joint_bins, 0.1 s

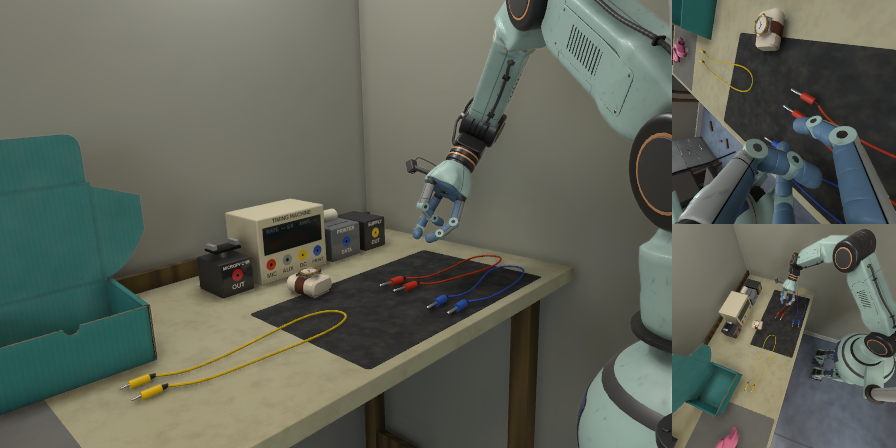R joints 36 45 82 -138 -73 -134, 493 -189 109, 13 63 -76, -20 -74 -65, 31, tips 0 28 103, 18 10 147, -18 10 147. Torso joints 290. Base. Camera -155 630 391, 71 -66 -24, -69 -73 -5

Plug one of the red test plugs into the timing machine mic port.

128 132 121 125 124 125 55 128 128 128 128 128 128 128 128 128 128 128 128 128
